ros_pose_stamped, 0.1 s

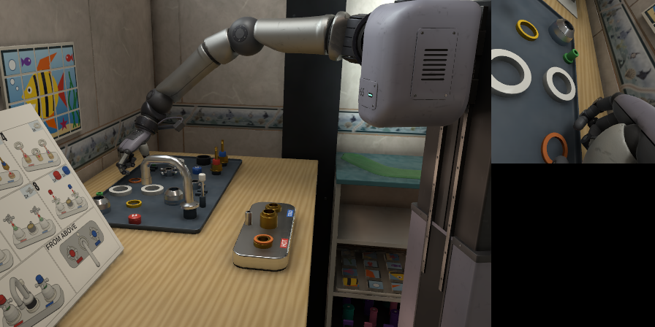R 596 -333 25, 0 0 -100, 77 64 0, 22, tips 14 15 90, 14 63 91, 5 37 62, -8 34 55. Base. Camera 452 814 396, -12 -95 -29, -99 12 1
pose: {position: {x: 0.5963, y: -0.3334, z: 0.0249}, orientation: {x: -0.422, y: -0.906, z: -0.001, w: 0.001}}
gripper: {position: 0.0218}
thumb: {thumb_x: 0.0140, thumb_y: 0.0152, thumb_z: 0.0901}
index: {index_x: 0.0139, index_y: 0.0626, index_z: 0.0913}
middle: {middle_x: 0.0053, middle_y: 0.0366, middle_z: 0.0624}
ring: {ring_x: -0.0082, ring_y: 0.0338, ring_z: 0.0551}
base: {forward: 0.0000, left: 0.0000, turn_left: 0.000}

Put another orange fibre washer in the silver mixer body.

pose: {position: {x: 0.5963, y: -0.3341, z: 0.0087}, orientation: {x: -0.423, y: -0.906, z: -0.001, w: 0.000}}
gripper: {position: 0.0221}
thumb: {thumb_x: 0.0139, thumb_y: 0.0152, thumb_z: 0.0901}
middle: {middle_x: 0.0053, middle_y: 0.0366, middle_z: 0.0618}
ring: {ring_x: -0.0082, ring_y: 0.0338, ring_z: 0.0552}
